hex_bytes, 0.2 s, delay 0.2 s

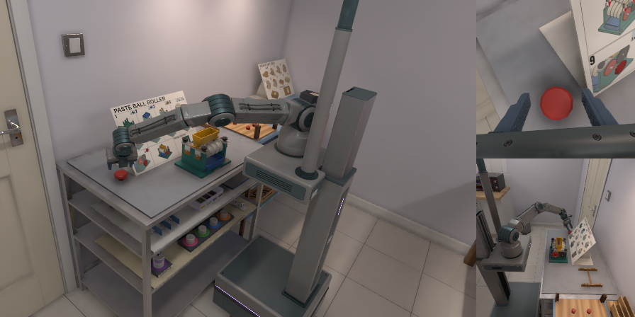R -399 724 1159, -26 81 53, 90 0 44, 71. Base. Camera 804, 6 48 88, 99 -12 0

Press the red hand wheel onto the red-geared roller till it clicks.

7847FB8A78008008005B0800800800
